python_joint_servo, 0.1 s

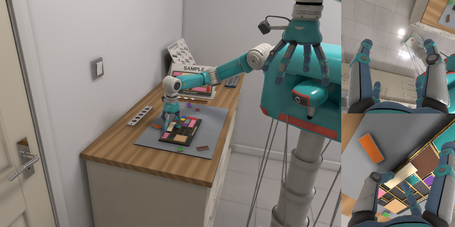R joints -14 57 15 104 -121 97 61, 276 -573 46, 0 0 -100, -49 87 0, 26, tips 0 -19 124, 96 0 109, 0 20 124, -96 0 108. L joints 123 29 -80 52 -60 109 -37, 480 58 501, 0 0 -100, 0 -100 0, 126, tips 0 73 123, 73 0 123, 0 -73 123, -73 0 123. Torso joints 547. Base. Camera 1136 318 695, -62 -65 -43, -73 69 2
right.servo_j([-0.238, 0.996, 0.255, 1.818, -2.115, 1.685, 1.060])
right.gripper.move(0.026)
right.move_thumb(0.000, -0.019, 0.124)
right.move_index(0.096, 0.000, 0.109)
right.move_middle(0.000, 0.020, 0.124)
right.move_ring(-0.096, 0.000, 0.108)
left.servo_j([2.145, 0.508, -1.397, 0.900, -1.054, 1.895, -0.648])
left.gripper.move(0.126)
left.move_thumb(0.000, 0.073, 0.123)
left.move_index(0.073, 0.000, 0.123)
left.move_middle(0.000, -0.073, 0.123)
left.move_ring(-0.073, 0.000, 0.123)
torso.move(0.547)
base.move(0.000, 0.000, 0.000)

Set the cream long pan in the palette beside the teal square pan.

right.servo_j([-0.208, 0.998, 0.237, 1.822, -2.115, 1.701, 1.083])
right.gripper.move(0.024)
right.move_middle(0.000, 0.019, 0.124)
right.move_ring(-0.097, 0.000, 0.109)
